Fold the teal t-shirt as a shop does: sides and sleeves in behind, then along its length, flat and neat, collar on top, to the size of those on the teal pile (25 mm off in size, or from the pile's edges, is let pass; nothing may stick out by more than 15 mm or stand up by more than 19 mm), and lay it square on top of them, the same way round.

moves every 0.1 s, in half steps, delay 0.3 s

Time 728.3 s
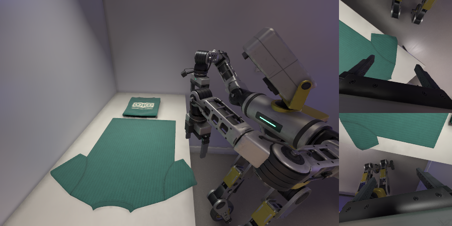C530 R538595448500600500465500594110e577553508 L526613376500600500536500407110e563574316

hold
B500500496
B500500486
B500500473
R501500502 L501500502 B500500459
B500500447
R501500502 L501500502 B500500438
B500500431
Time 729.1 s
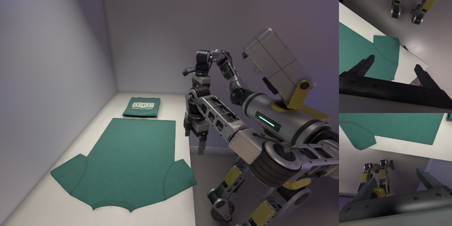C530 R542595455500600500472500596110e585553511 L525613383500600500529500404110e558574321

L501500502 B500500426
R502500501 B500500425
B500500426
B500500429
B500500435
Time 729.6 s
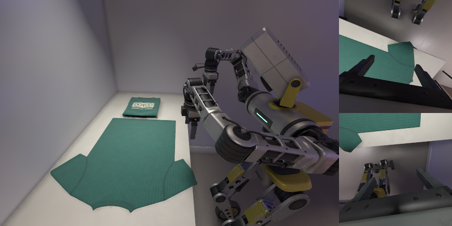C530 R560595474500600500497500600110e616553518 L525613410500600500503500400110e541574341

B500500444
R498500499 B500500455
B500500468
L498500499 B500500482
hold
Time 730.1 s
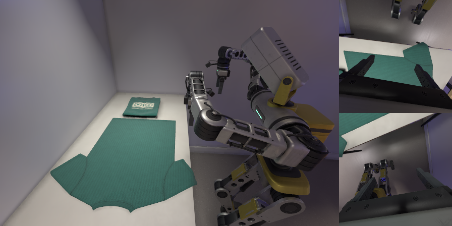C530 R579595487500600500520500598110e643553517 L530613432500600500481500402110e530574362

R498500499
L499500498
hold
hold
R490500503500504500500 L501502489499504502500
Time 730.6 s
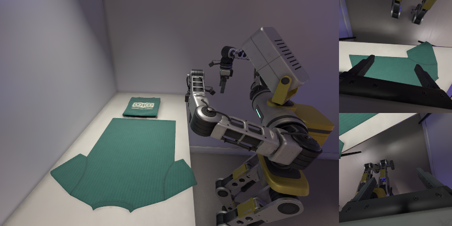C530 R581595488500600500523500597110e647553516 L531613435500600500478500403110e529574364

R479500506500508500500 L500504479495508505497e498490486
R471502508500512500500 L500506471494510508500e498486480
R468502511500514500500 L501506468494512508497e497488476
R462502513500516500500 L502510464494514508500e499484473
R458502512500516500500 L502510462492516508497e500478471
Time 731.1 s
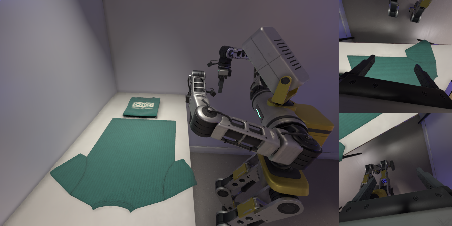C530 R577595489500600500529500596110e644550515 L531614430495600497472496404104e529572362

R456504512500518500500 L501512458491518511500e500480471
R452504515501520502500 L502512456491518513497
R450504516501522502500 L502516454491520513500
R447506517500524500500 L503518451489522513497
R444508516500526500500 L503520451487524514500
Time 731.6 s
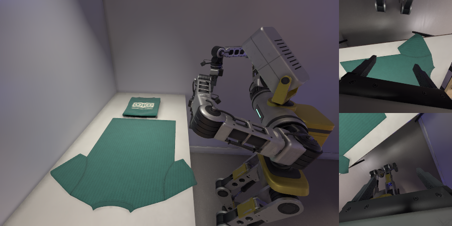C530 R566596493500600500543500590110e636542512 L532617420486599492459487410098e528568354

R444508516501526502500 L503522451488524516497
R443510518501528502500 L503524451488524516500e505484474
R443512518500528500500e448502498 L503526453486526516497e510472476
R443514518500528500500e445512505 L502528456486526516500e507480479
R443516518501530502500e448516506 L503530458486526516497e501494483
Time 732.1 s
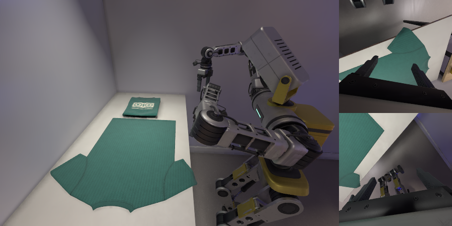C530 R550598498500600500566500575110e622537508 L533623406468594486443469424089e528567346

R444518516501530502500e449516504 L503534458486528518500
R446518515501530502500e449522504 L504536462486528518496
R449520517500530500500e451524503 L505536465486526516500
R450522514500528500500e452524501 L505538467486526516497
R452522514501528502500e454524500 L506540471488526516500
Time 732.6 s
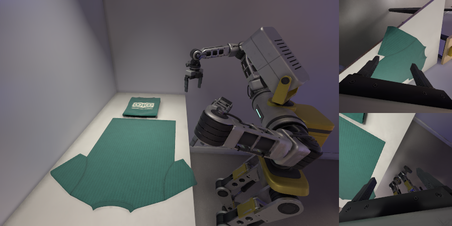C530 R535602502500600500584500554110e608541509 L533632395449585486432450446082e529565342

R454524513501528502500e458524499 L505540474488526516497
R458524512500528500500e459518495 L506540477488526516500
R460524511500528500500e462514490 L505540482488524516497
R463524508501526502500 L506540486488524516500
R465524510501524502500 L505542488487522514497
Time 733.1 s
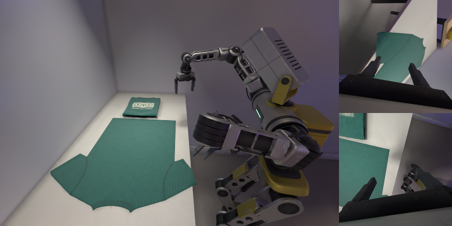C530 R523609506501600500595499530110e595547509 L535643388434574490431435469073e528569345

R469524509500522500500e469518492 L504540491489520513500
R471524508500520500500e471520494 L504538493491520513497
R475522507500520500500e475516492 L507534494491518511500
R478518504501518502500 L507530494493516510497
R480518503501516502500 L505528495494514510500
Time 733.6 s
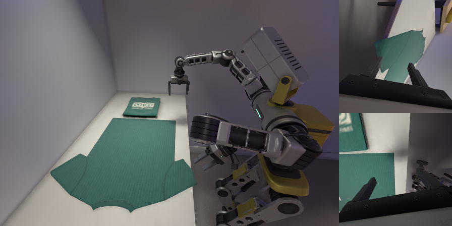C530 R515615508501600500599499511110e586552506 L536653385424565497436424488067e527576355

R483518505500514500500 L505526496494514508497
R487514504500512500500 L504522499493512506500
R490512503500510500500 L504518499495510505500
R494506502 L502510499
hold
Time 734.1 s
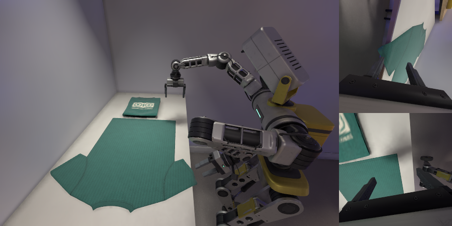C530 R509620509500600500600500495110e581555504 L537660384419558504442419502061e527584363

hold
L500500500
hold
R501500502
R502496506501502502500
R504492513500504506500
R508488521496504509500
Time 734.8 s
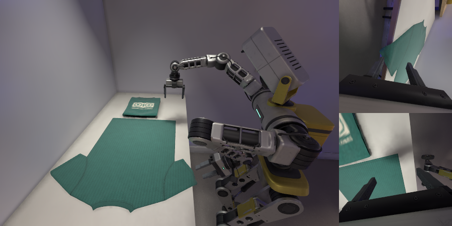C530 R509620509500600500600500494110e580555503 L537661384418557505443418503061e528585365

R511486530495506512500
R512484534494506514500e536488519
R517482537492508517500e543486521
R520480540491510519500e553490527
R523480545488512522500e561496531
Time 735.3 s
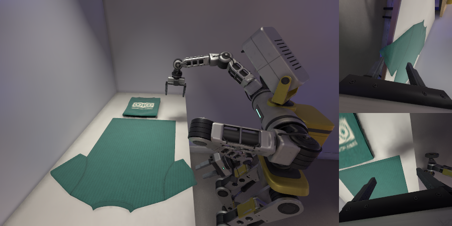C530 R511617516489599496599510489110e587554508 L537661384418558505443418503061e528586365

R525480545486512525500e567500531
R526484542485512527500e574506533
R527488538481512530500e578512532
R528492532478514533500e581520531
R525496524477514536500e583532531
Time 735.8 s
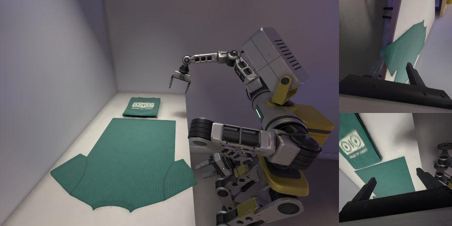C530 R518612528466593486592530476110e604553516 L537661384418558505443418503061e528585365

R523498516475516536500e583544529
R523506514474516534500e576554526
R526516520476514525500e566560521
R535530528481514514500e554560516
R543546536485514504500
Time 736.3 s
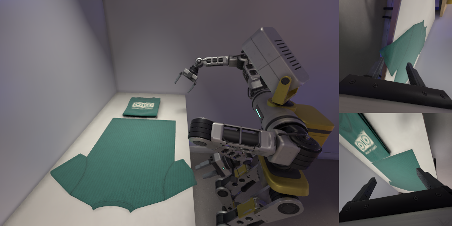C530 R525612534436573475574549455110e626562524 L537661384418558505443418503061e528585365

R548560536488510495500
R547572528489508489500e524560506
R539580514487504485500e516566504
R526584497487500485500e500570506
R514584484487498485500e491568505
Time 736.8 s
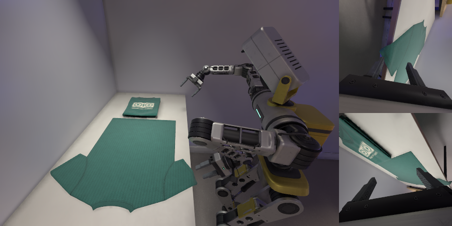C530 R536626542434570472569542441110e637579527 L537661384418558505443418503061e528586365

R504582470489494484500e482566501
R491576455489488484500e468562499
R483572447493484483500e456556498
R475562441495482483500e449548496
R469552436499480482500e443536495
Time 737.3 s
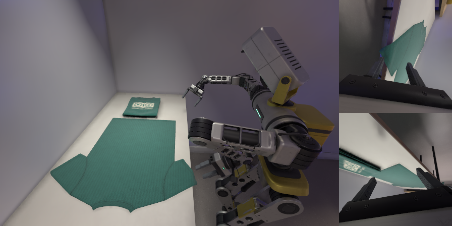C530 R538646536445574461577526441110e634597527 L538661384418558505443418503061e528585365

R465542435503478482500e436528493
R462532438506478486500e433520492
R462524440510478485500e433512490
R462514446515476485500e432502488
R464506454517478487500e432498486
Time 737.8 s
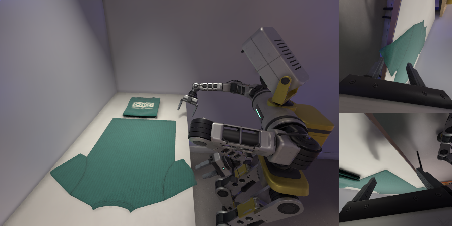C530 R529660517468582453590512459110e618607526 L537661384418557505443418503061e528585365

R467500464520480488500e438488486
R470494473523480487500e437482484
R472488483526482489500e444478485
R474484489526486489500e448474484
R476480496524488491500e452470484
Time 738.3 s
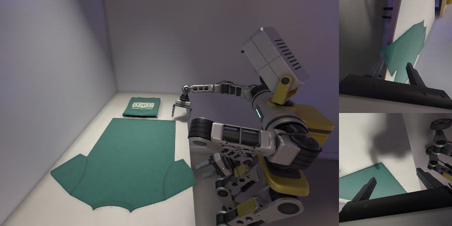C530 R520661508486592463597506478110e600605522 L537661384418557505443418503061e528586365

R478478502525490493500e458472485
R480476503523492493500e465474485
R483476505522492496500e471476487
R485476506520494497500e476480488
R488480508518496497500e478478489
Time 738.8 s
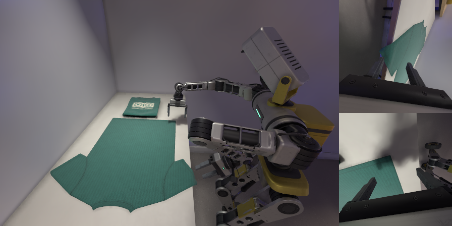C530 R514655507497599486600501490110e588598518 L537661384418557505443418503061e528585365

R490482507514498498500
R493486504510498499500
R496492501506498498500
R498496501
R499498502502500499500
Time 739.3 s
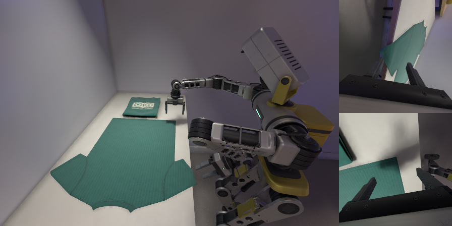C530 R511650508500600499600500494110e583593515 L537661384418557505443418503061e528585365

hold
hold
R500506500500500500478 L499512498500500500505
R498512501500500500460 L499524498500500500510
R496520501500500500473e497504497 L499532498e499534498
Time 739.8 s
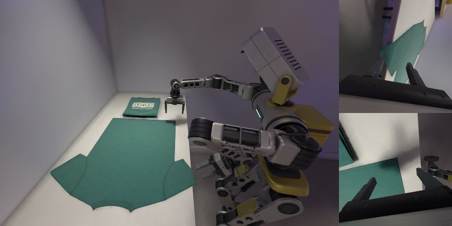C530 R511650508500600500600500494110e582592515 L537661384418558505443418503061e528585365

R496524501500500500480e497508497 L499534498e498548478
R496528499 L498536499e497554466
R496532499500500500491 L495538497e500554465
R494534502 L493536498498500501500e499544467
R494534502 L491530498e501532475
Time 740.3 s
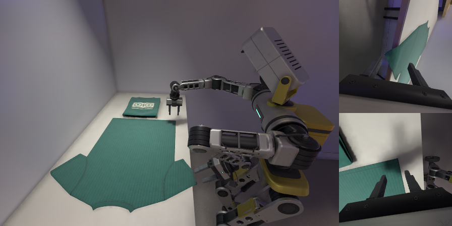C530 R510655509500600500600500494050e581594514 L537669384418557505443418503071e527595361

R496534501 L484516500e498508480
R496532499 L475502501
R496530499 L473494501
R494526502 L475494501
R496520501 L480496502
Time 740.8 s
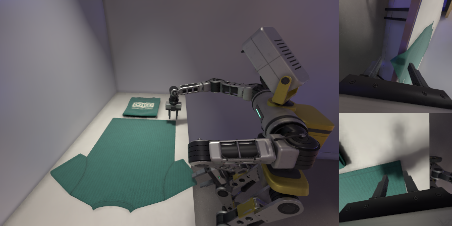C530 R508665509500600500600500494041e580598512 L533675384418557505443418504071e527601354

R498514501 L486496502e497494482
R498508501 L492498500
hold
R500500500
hold
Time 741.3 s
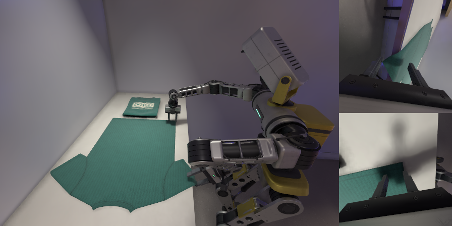C530 R508669509500600500600500494041e578601511 L529674384418557505443418504071e526598351

hold
R500502500
R500504500
R500506500
hold
R500504500
R500504500
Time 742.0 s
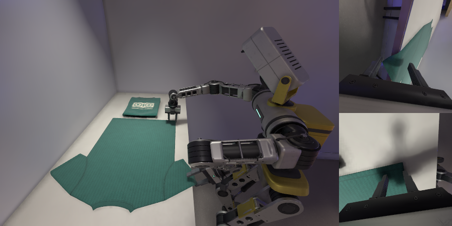C530 R508670509500600500600500494041e578601510 L529674384418557505443418504071e526598351

R500506500
R500506500
R500504500
R500504500
R500504500
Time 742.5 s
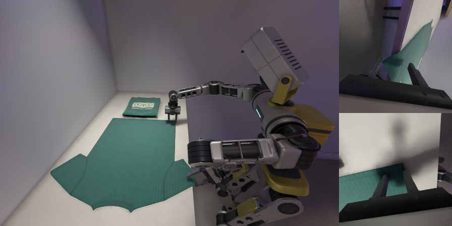C530 R508671509500600500600500494041e578601510 L529674384418557505443418504071e526598351

R500504500
R500506500
R500506500
R500508500
R500510500
R500500500
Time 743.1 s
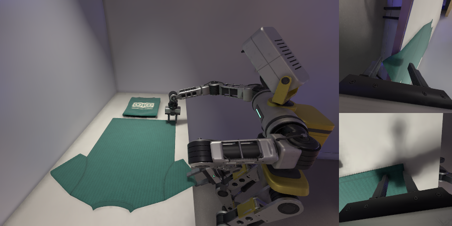C530 R508672509500600500600500494040e578602510 L529674384418557505443418504071e526598351

hold
hold
R500502500
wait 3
R500504500 L499496498500500500492
L501492496502500499484e501504481
L503488497e499504475
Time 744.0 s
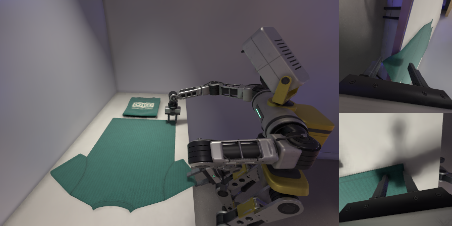C530 R508672509500600500600500494040e578602510 L529674384418557505443418504071e526598351

R500506500500500500495 L501488498500500500476e500504479
R498506501 L502488499
R498504499499500498495 L502488499500500500493
R496504499 L501486502
R494504500500500500495 L501486502500500500492
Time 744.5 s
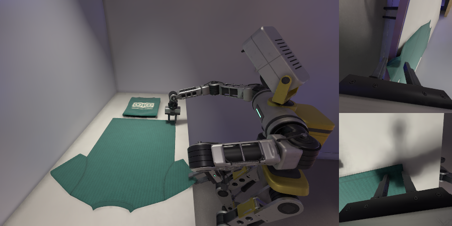C530 R507672509499600500600501494035e578602510 L529671383418557505443418504047e526598346

R494504500 L502488499
R496504501500500500495 L500490500500500500492
R494504502 L498492501
R494504502499500498495 L496494501500500500492
R494504500 L496498501
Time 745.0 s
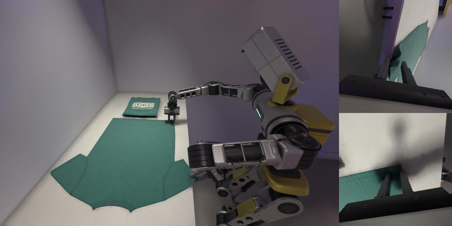C530 R506672509499600500600501494020e577602509 L529668383418557505443418503023e526596346

R494504500500500500495 L496500499500500500493
R494504500 L496504499
R494504502500500500497 L498506501500500500495
R494506502 L498506501
R494506502 L500506500
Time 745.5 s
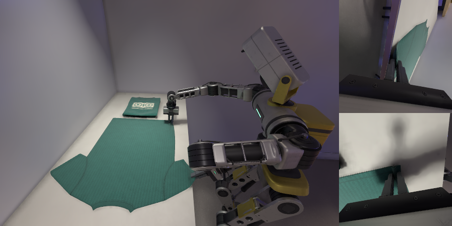C530 R504672509500600500600500494011e575602507 L529667383418557505443418503007e526595345

hold
hold
hold
R500504500500500500495
hold
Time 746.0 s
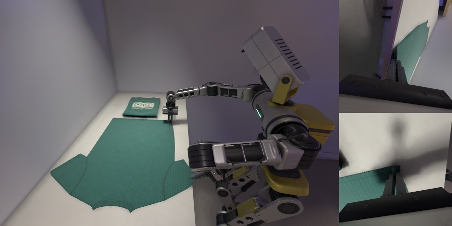C530 R503672509500600500600500494006e574602506 L529669383418557505443418503003e526596345

hold
hold
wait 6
R498502501500500506500
R498498501502500514500 L498498501
R500494500502498520500
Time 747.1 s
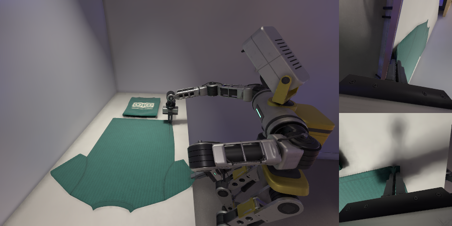C530 R503672509499600500600501494004e574602506 L529669383418557505443418503003e526596345

R500488500501498527500 L501496502
R501486502500500529500 L501496502
R501486502500500529500 L501496502
R500488500501500525500 L500496500
R500488500501500518500
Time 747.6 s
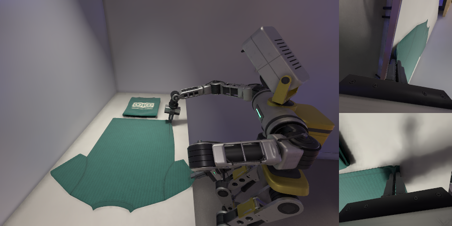C530 R503670509480598501598520494004e584601515 L528668383418557505443418503003e526595345

R500494500501500510500
R500498500
hold
hold
hold
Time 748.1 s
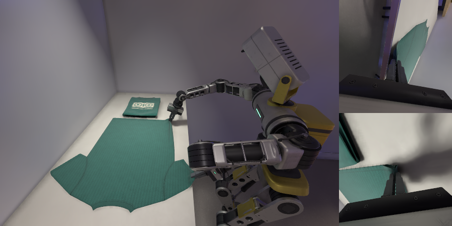C530 R503668509466594502594534495004e591601519 L528667383418557505443418503003e526595345

hold
B496500500
B486500500
B471500500
B457500500
B447500500
L502498499 B442500500
B442500500
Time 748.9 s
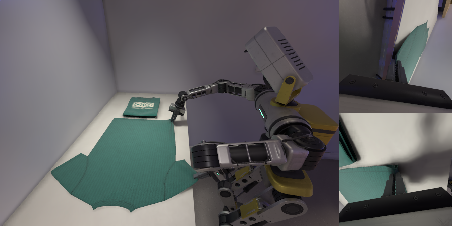C530 R511668508467594502594533495004e602601516 L536668381418558505443418503003e536595342

B446500500
B454500500
B466500500
B481500500
hold
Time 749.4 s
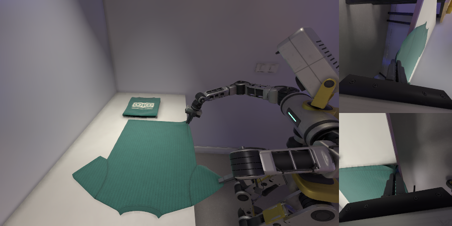C530 R543667500466594502594534495004e631601510 L568667374418557505443418503003e565595336

hold
hold
hold
hold
hold
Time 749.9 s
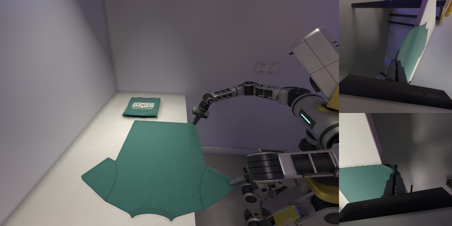C530 R547668499466594502594534495004e635601509 L572667373418557505443418503003e569595335

hold
hold
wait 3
R500498500 L498492501499500498500
R498496501 L496482501499500496500
R498494501 L494474502500500494500
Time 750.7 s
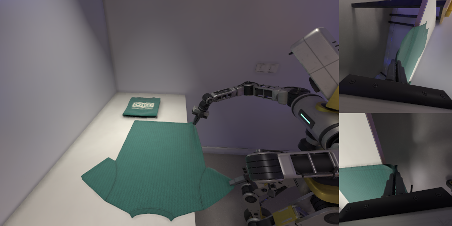C530 R547668499466594502594534495004e635601509 L572667373418557505443418503003e569595335

R496494501 L494470500500500492500
R496492499 L492466500500500492500
R496490499499502498500 L488464501499500490500
R496490501 L484460502499500490500
R494490502 L480458502499500488500e511438464
